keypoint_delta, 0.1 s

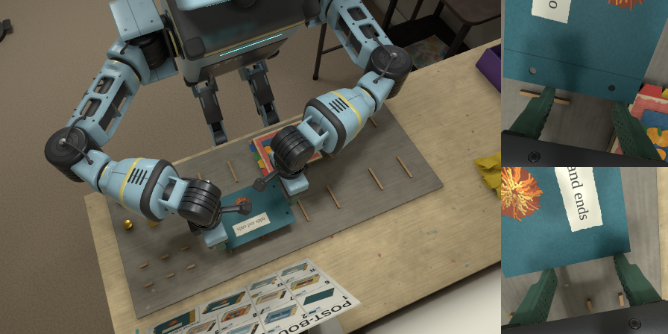R -123 886 270, 3 100 1, 39 0 -92, 64. L 52 886 383, -2 100 -2, -39 1 92, 64. Base. Camera 954, -4 89 45, 100 4 0

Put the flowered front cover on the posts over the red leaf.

R523499542501500506505500498 L518499539497499501497501500 B500500500
